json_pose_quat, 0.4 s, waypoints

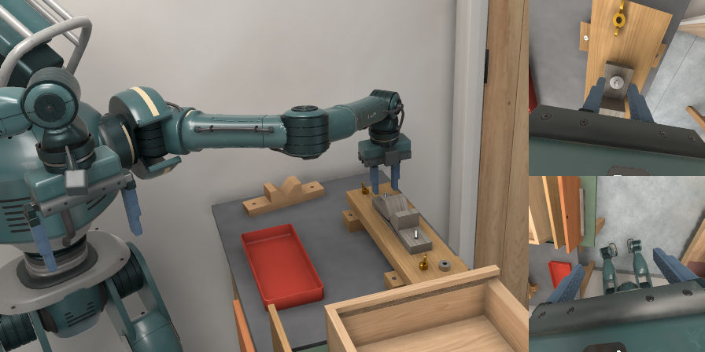R 416 -26 427, 0 0 -100, 0 -100 0, 110. L 197 710 125, -1 0 -100, 37 93 0, 37. Base. Camera 1158 -198 882, -75 46 -47, 56 82 -11
{"right": {"position": [0.416, -0.026, 0.427], "rotation": [0.000, -1.000, 0.000, 0.000], "gripper": 0.110}, "left": {"position": [0.197, 0.710, 0.125], "rotation": [0.005, -0.186, -0.983, 0.001], "gripper": 0.037}, "base": [0.000, 0.000, 0.000]}

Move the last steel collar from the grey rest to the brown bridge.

{"left": {"position": [0.199, 0.710, 0.102], "rotation": [0.004, -0.186, -0.982, 0.001]}}
